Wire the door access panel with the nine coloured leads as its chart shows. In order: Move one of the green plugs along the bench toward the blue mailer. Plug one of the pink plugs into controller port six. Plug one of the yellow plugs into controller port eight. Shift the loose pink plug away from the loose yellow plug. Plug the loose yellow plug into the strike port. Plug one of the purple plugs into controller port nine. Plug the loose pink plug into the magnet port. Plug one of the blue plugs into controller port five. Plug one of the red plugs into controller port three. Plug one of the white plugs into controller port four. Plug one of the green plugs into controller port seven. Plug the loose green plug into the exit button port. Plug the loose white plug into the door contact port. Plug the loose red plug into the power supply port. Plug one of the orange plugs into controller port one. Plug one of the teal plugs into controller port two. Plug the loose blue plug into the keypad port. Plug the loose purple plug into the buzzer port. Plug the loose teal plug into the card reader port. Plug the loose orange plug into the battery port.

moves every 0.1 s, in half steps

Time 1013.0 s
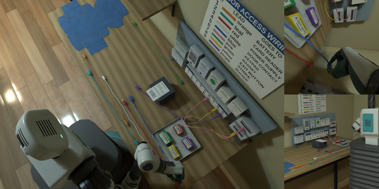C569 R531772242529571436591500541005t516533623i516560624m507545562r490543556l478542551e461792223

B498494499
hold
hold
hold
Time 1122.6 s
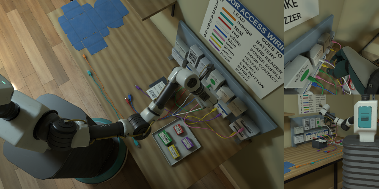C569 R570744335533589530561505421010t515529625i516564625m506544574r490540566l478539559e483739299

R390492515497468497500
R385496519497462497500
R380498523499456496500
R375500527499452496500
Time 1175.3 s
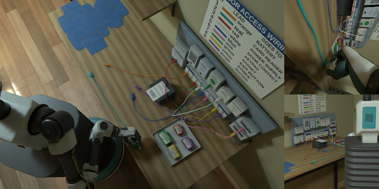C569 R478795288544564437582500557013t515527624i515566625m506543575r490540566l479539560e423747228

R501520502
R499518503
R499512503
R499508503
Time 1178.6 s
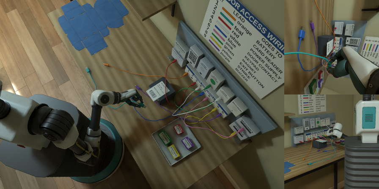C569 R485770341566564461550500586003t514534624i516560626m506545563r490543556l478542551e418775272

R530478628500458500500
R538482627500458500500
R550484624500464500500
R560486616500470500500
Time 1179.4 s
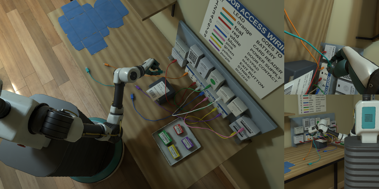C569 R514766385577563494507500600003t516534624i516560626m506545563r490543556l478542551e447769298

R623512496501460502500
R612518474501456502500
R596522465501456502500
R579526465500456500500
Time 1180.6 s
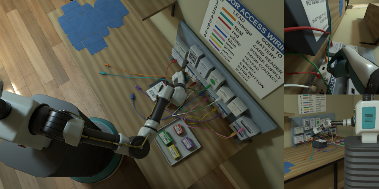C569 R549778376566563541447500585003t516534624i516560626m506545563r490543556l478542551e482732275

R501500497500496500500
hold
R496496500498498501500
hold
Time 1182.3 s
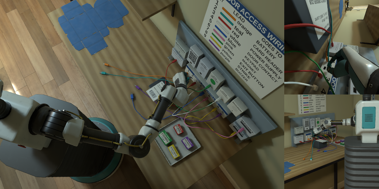C569 R550779376563566541446500584003t516534624i516560626m506545563r490543556l478542551e482731276

R504518505493496516500
R502516506494496513500
R502512506495498510500
R504508505497498508500
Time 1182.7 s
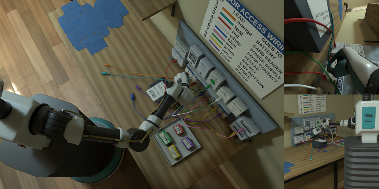C569 R551783377556573539444498583003t516534624i516560626m506545563r490543556l478542551e481735284

R503504503498500505500
R503500503497500503500
R503498503
R507496506
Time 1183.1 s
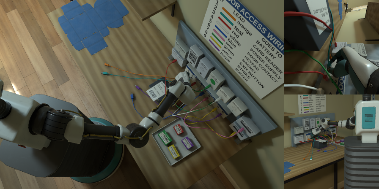C569 R552784378554575538444498583003t516534624i516560626m506545563r490543556l478542551e481736289

R506496504
R504496505
R501498502
R501502502501500497500
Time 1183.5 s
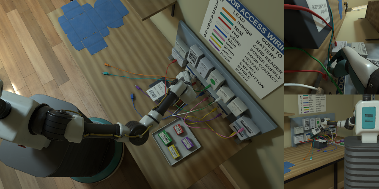C569 R553784378554575538444498583003t516534624i516560626m506545563r490543556l478542551e481737292

R505504502
R507506506
hold
hold
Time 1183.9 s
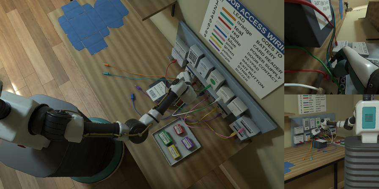C569 R554786379555574539444498583003t517534624i516560626m506545563r490543556l478542551e480737294

hold
R503498501
hold
hold
hold
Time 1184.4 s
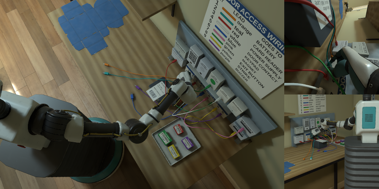C569 R554786379555574539444498583003t517534624i516560626m506545563r490543556l478542551e480737294

hold
R504498505t503533484i506467482
R507498506499498498500t503534483i506465481
R509496507497496499500
R512496508497494497500
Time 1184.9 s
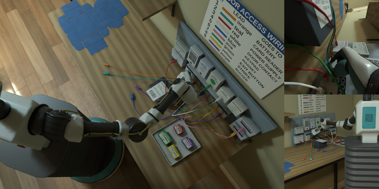C569 R555786379554575539442499582003t517535624i516560625m506545563r490543556l478542551e480737297

R514496509
R516498509497496497500
R519498510496496495500
R519498510498496494500
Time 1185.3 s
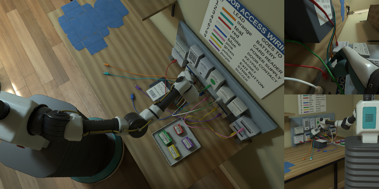C569 R556785380553575539439502579002t519535624i516560626m506545563r490543556l478542551e480736302

hold
R511496506499500498500
hold
hold
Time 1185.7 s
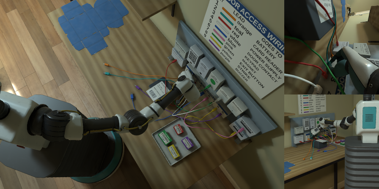C569 R556785380553575539438502578002t520535624i517560626m506545563r490543556l478542551e481735304

R506496504
R501496502
R495496498
R492496497
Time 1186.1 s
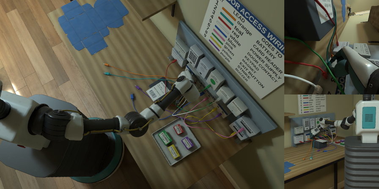C569 R556785380553575539438503578002t519535624i516560626m506545563r490543556l478542551e481736301

R492494497
R493494498
hold
hold
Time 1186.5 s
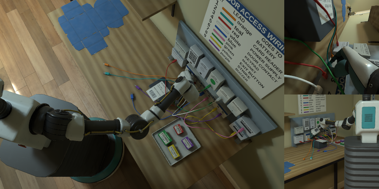C569 R556785380554575539438503579002t518535624i516560626m506545563r490543556l478542551e481736299

Rt503534483
Rt502527489i505472488
Rt500509497i501490497
Rt500499500i500501500
Rt500497500i500503500
Rt500496500i500505500
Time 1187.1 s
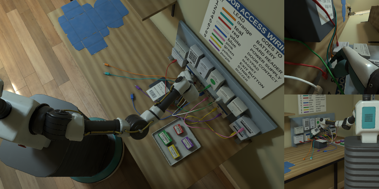C569 R556785380554575539438503579007t518532624i516563626m506545563r490543556l478542551e481736299

Rt499495500i500505500m500499505r500498504l501498503
Rt498496500i500503500m500499504r500499504l500499503
Rt498498500i500500499m500499508r500498507l500499504
R497494497m500500505l500499502
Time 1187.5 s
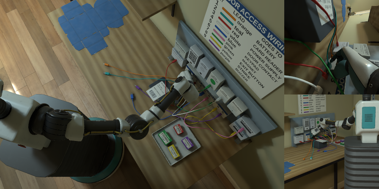C569 R555785380554575539438503579012t516528624i516566625m506543569r490541561l478541555e481736299

R491482493r500500504l501498504
R484468487m500500502r500500502
R476456483498506505500m500500502r500500502l501499504
R472448483495514508500t499499500i499501500m500500502r500500502l501500502
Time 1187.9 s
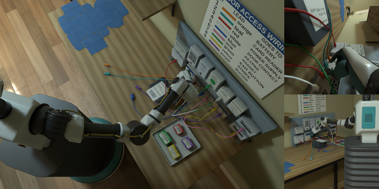C569 R553780377553576537441502580012t515528624i516565625m506543572r490541565l479539559e482735292

R465444488492522514500m500500502r500500502
R456448491490530519500m500500502
R447462495490534523500
R438478496490536523500
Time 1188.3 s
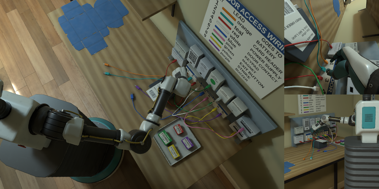C569 R544771375549585521458502591013t515527624i515567625m506543574r490541566l479539559e484730281

R432488496491540527500
R429490495492542529500
R427492494494544530500
R424494493497546531500
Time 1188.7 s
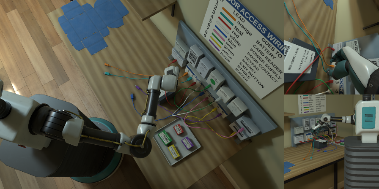C569 R529770373535594504486501599013t515527624i515567625m506543574r490541566l479539559e484727276

R427496494498540529500
R436496495499532524500
R448496494500522517500
R462496495501516513500
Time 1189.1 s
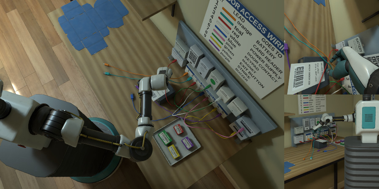C569 R517770371521598498506501600013t515527624i515567625m506543574r490541566l479539559e485722271

R478498498
hold
hold
R498496501
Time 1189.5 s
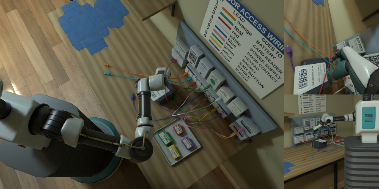C569 R515771371519598497508501600013t515527624i515567625m506543574r490541566l479539559e485720270

hold
hold
B502500495
B509502481
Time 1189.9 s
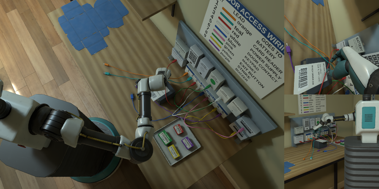C569 R516770370519598497509501600013t515527624i515567625m506543574r490541566l479539559e486719270

B518503463
B524504450
B524504448
B520504458
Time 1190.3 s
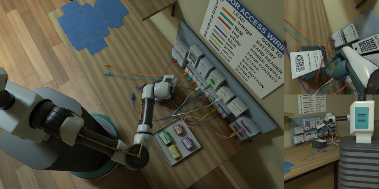C569 R526771359518598495523501597013t515527624i515567625m506543574r490541566l479539559e482720264

B512502476
hold
hold
hold
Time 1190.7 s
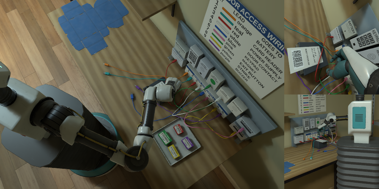C569 R528771356518598494525501597013t515527624i515567625m506543574r490541566l479539559e481718262

hold
hold
hold
hold
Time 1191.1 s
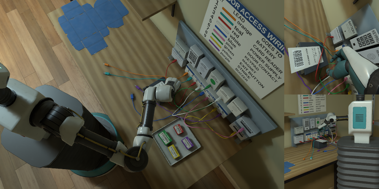C569 R527771356518598494525501597013t515527624i515567625m506543574r490541566l479539559e481719262

hold
hold
R482496503500508504500
R464498507498516507500
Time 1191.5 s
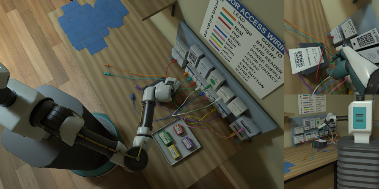C569 R525771356516599493528502596013t515527624i515567625m506543574r490541566l479539559e481719262

R442500512501526513500
R430500512502534516500
R420498509507542519500
R417498506511550517500
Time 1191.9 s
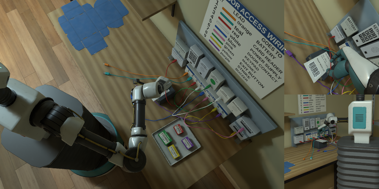C569 R511771358503600494551503586013t515527624i515567625m506543574r490541566l479539559e478725261

R413498503515552518500
R412500506522552517500
R416504509528548517500
R421508511535544519500
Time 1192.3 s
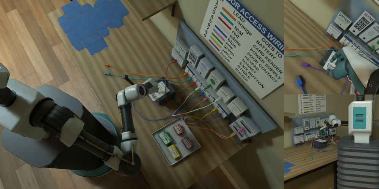C569 R493772359492599512578499563013t515527624i515567625m506543574r490541566l479539559e472733258

R436508512541538516500
R449514513543536516500
R451530506543536518500
R444546494541538518500
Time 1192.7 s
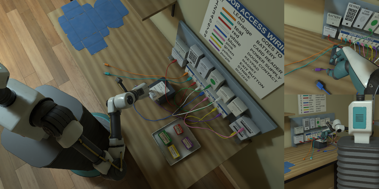C569 R483776362488589543592494540013t515527624i515567625m506543574r490541566l479539559e455750254

R438554479530534516500
R438556472518530514500
R450554476509522512500
R466548485504516509500
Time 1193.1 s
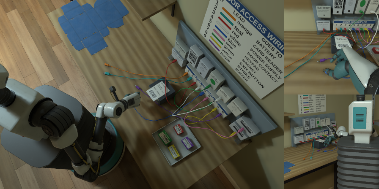C569 R472786357489582556598499521013t515527624i515567625m506543574r490541566l479539559e421765253

R483536494501510504500
R493524498501508502500
R496512501
hold
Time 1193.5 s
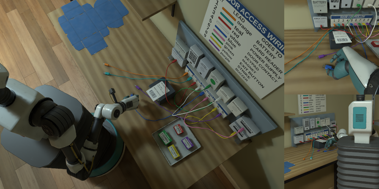C569 R471791356491582557599500516013t515527624i515567625m506543574r490541566l479539559e412767255

hold
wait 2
R500498504
R502498506
hold
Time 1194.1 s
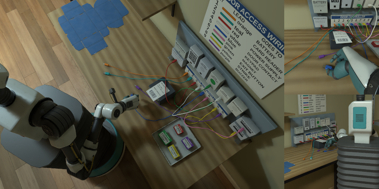C569 R471791356491582557599500516013t515527624i515567625m506543574r490541566l479539559e412768256

R501498504
hold
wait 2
R497506503
R498514505
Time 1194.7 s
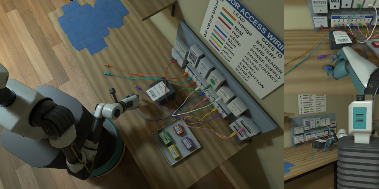C569 R471792356491582557599500516013t515527624i515567625m506543574r490541566l479539559e412768256

R498522505
R498524505
R497522503500498500500
R499518503
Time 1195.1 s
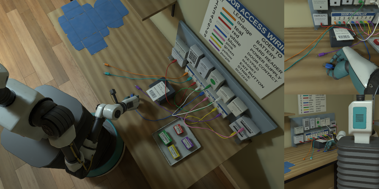C569 R471796357491582557599500516013t515527624i515567625m506543574r490541566l479539559e409768257

R501514502
R501510502
hold
hold
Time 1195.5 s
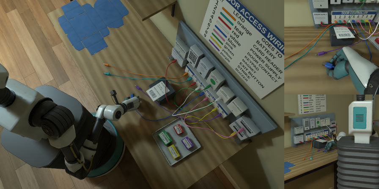C569 R471798357490582557599500517013t516527624i515567625m506543574r490541566l479539559e409768257

hold
Rt499504500i500496500
hold
hold
Rt499505500i500496500
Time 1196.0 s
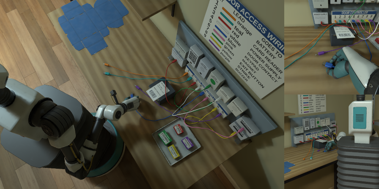C569 R471798357490582557599500517009t516529624i515563625m506543574r490541566l479539559e410768257

R499502503i500496500
Rt499505500i501496500
Rt499506500i501495500
Rt499505499i501496499r500500499
Rt499511496i501490496m500500497r500500497l500501498
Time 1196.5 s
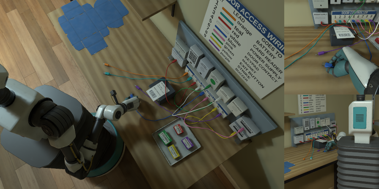C569 R471798357490582557599500517005t517531625i516560626m506543574r490541566l479539559e410768256

Rt500518493i502484493l500500497
Rm500500497r500500497
Rt500518494m500500497r500500497l501501498
Rm500500497r500500497l501501498
Rm500500497r500500497l501501498
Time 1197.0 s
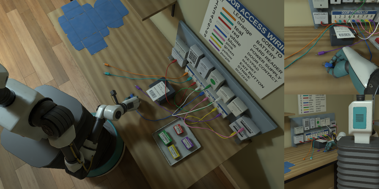C569 R471798357490582557599500517004t517532624i516559625m506544569r490541561l479540555e409768257

Rm500500497r500500497l500500498
R499498503t500521492i503482493m500500497l500500498
R502482499498506501500t501527489i504476489m500500497r500501497l500500498
R505462496500512500500t501528489i505475489m500500497l500501498
R513440489502522499500t501520493i503481493m500500497r500501498
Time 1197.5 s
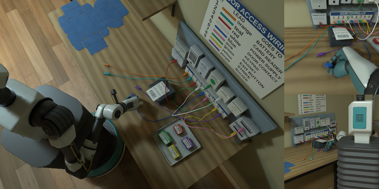C569 R471795356492582557599500513003t515533624i518559625m507544565r490541558l479540552e409768257

R522426479502532499500t502512496i500489496r500501498l500501499
R535422467502544499500t503513496i502487496m500501498l500501499
R545424461504554499500t503517495i503484494r500501499
R558430461507558497500t502520493i503481492
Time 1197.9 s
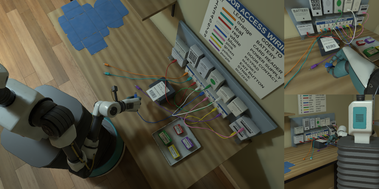C569 R479781350509581559599500485004t516533624i516560625m507545563r490542556l478542551e414769258

R569434463509560496500t503522492i504478491
R588442466509558496500t503525490i505476489
R606446474509552495500t503527489i504474488
R618454495508538493500
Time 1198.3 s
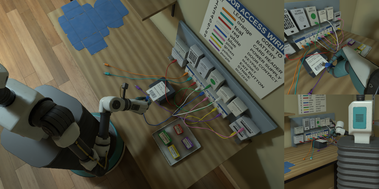C569 R496769343533576556586500449004t515533624i516559625m507545562r490542556l478542551e436764258

R620462518508524493500t504527489
R612468547507514495500t504524491i504477490
R602470570505508496500t504526489i504475488
R581472587501508497500t504527489i505474488
